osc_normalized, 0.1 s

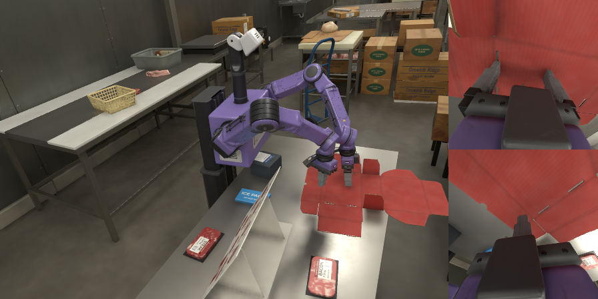R 427 -124 74, -5 1 -100, 88 -48 -5, 0. L 522 28 16, 11 1 -99, 7 -100 0, 94. Base. Camera 571 -1236 883, -40 77 -49, 91 40 -12

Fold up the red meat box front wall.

[-0.132, 0.034, -0.047, 0.009, 0.014, 0.178, 1.00, 0.000, 0.000, 0.000, 0.000, 0.000, 0.000, -1.00, 0.000, 0.000, 0.000]
